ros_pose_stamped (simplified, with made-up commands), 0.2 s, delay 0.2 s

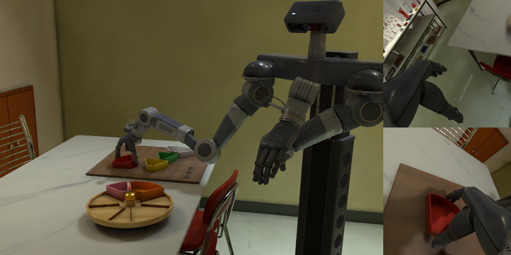R 361 -690 45, 0 0 -100, 19 -98 0, 96, tips 15 -9 124, 24 102 125, 6 103 125, -10 40 66, -22 39 59. L 493 144 243, 0 0 -100, -100 -1 0, 96, tips 15 12 123, 21 -106 124, 4 -106 125, -12 -107 122, -28 -104 102. Base. Camera 1372 729 627, -68 -69 -25, -71 70 1
right_pose: {position: {x: 0.3615, y: -0.6904, z: 0.0455}, orientation: {x: 0.996, y: 0.094, z: 0.002, w: 0.001}}
right_gripper: {position: 0.0960}
right_thumb: {thumb_x: 0.0149, thumb_y: -0.0088, thumb_z: 0.1241}
right_index: {index_x: 0.0241, index_y: 0.1020, index_z: 0.1254}
right_middle: {middle_x: 0.0065, middle_y: 0.1027, middle_z: 0.1251}
right_ring: {ring_x: -0.0101, ring_y: 0.0404, ring_z: 0.0659}
right_little: {little_x: -0.0217, little_y: 0.0394, little_z: 0.0593}
left_pose: {position: {x: 0.4932, y: 0.1440, z: 0.2432}, orientation: {x: 0.710, y: -0.704, z: -0.001, w: 0.000}}
left_gripper: {position: 0.0960}
left_thumb: {thumb_x: 0.0151, thumb_y: 0.0120, thumb_z: 0.1231}
left_index: {index_x: 0.0211, index_y: -0.1057, index_z: 0.1242}
left_middle: {middle_x: 0.0040, middle_y: -0.1062, middle_z: 0.1253}
left_ring: {ring_x: -0.0125, ring_y: -0.1069, ring_z: 0.1215}
left_little: {little_x: -0.0281, little_y: -0.1044, little_z: 0.1022}
base: {forward: 0.0000, left: 0.0000, turn_left: 0.000}

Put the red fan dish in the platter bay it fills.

right_pose: {position: {x: 0.3615, y: -0.6905, z: 0.0456}, orientation: {x: 0.996, y: 0.094, z: 0.002, w: 0.001}}
right_gripper: {position: 0.0708}
right_thumb: {thumb_x: 0.0151, thumb_y: 0.0037, thumb_z: 0.1261}
right_index: {index_x: 0.0235, index_y: 0.0952, index_z: 0.1256}
right_middle: {middle_x: 0.0065, middle_y: 0.0959, middle_z: 0.1256}
right_ring: {ring_x: -0.0101, ring_y: 0.0404, ring_z: 0.0639}
right_little: {little_x: -0.0211, little_y: 0.0395, little_z: 0.0583}
left_pose: {position: {x: 0.4931, y: 0.1440, z: 0.2432}, orientation: {x: 0.710, y: -0.704, z: -0.001, w: 0.000}}
base: {forward: 0.0002, left: 0.0000, turn_left: 0.000}
